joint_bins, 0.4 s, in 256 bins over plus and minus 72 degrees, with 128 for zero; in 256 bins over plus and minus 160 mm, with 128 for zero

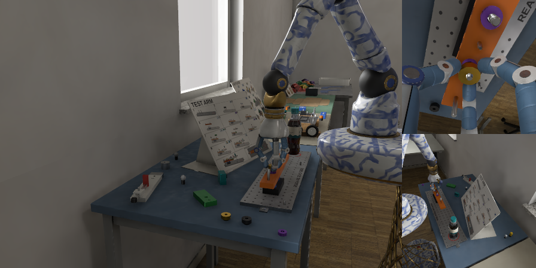R joints -38 28 2 125 -2 28 -128, 344 240 104, 0 0 -100, -99 16 0, 25, tips 0 -19 147, 18 10 147, -19 11 147. Torso joints 583. Base. Camera 154 1239 445, 38 -89 -24, -92 -39 -2

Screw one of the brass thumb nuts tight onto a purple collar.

107 129 104 128 152 129 195 14 128 132 127 123 126 126 133 125 126 128 128 128 128
